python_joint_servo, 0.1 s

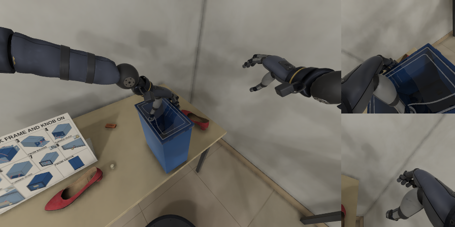R joints 128 83 -120 124 43 -30 58, 567 -301 454, 62 17 -76, 74 19 65, 79, tips 15 0 124, 21 94 125, 4 94 126, -13 94 122, -28 95 107. L joints 126 28 -132 107 115 -21 8, 515 18 323, -1 -8 -100, -56 83 -7, 96, tips 15 21 118, 21 -107 124, 4 -105 126, -12 -105 122, -27 -99 105. Torso joints 741. Base. Head 0 45. Camera 131 -1 695, 71 0 -71, 0 -100 0
right.servo_j([2.237, 1.443, -2.094, 2.156, 0.743, -0.525, 1.005])
right.gripper.move(0.079)
right.move_thumb(0.015, 0.000, 0.124)
right.move_index(0.021, 0.094, 0.125)
right.move_middle(0.004, 0.094, 0.126)
right.move_ring(-0.013, 0.094, 0.122)
right.move_little(-0.028, 0.095, 0.107)
left.servo_j([2.200, 0.480, -2.296, 1.870, 2.004, -0.364, 0.132])
left.gripper.move(0.096)
left.move_thumb(0.015, 0.021, 0.118)
left.move_index(0.021, -0.107, 0.124)
left.move_middle(0.004, -0.105, 0.126)
left.move_ring(-0.012, -0.105, 0.122)
left.move_little(-0.027, -0.099, 0.105)
torso.move(0.741)
base.move(0.000, 0.000, 0.000)
head.move(0.000, 0.786)

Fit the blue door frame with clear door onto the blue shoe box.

right.servo_j([2.240, 1.442, -2.093, 2.154, 0.751, -0.527, 0.999])
right.move_little(-0.028, 0.095, 0.108)
left.servo_j([2.224, 0.463, -2.319, 1.880, 1.948, -0.348, 0.237])
left.move_thumb(0.014, 0.016, 0.119)
left.move_index(0.021, -0.101, 0.126)
left.move_middle(0.004, -0.101, 0.126)
left.move_ring(-0.012, -0.101, 0.122)
left.move_little(-0.028, -0.100, 0.105)
torso.move(0.740)
head.move(0.002, 0.786)
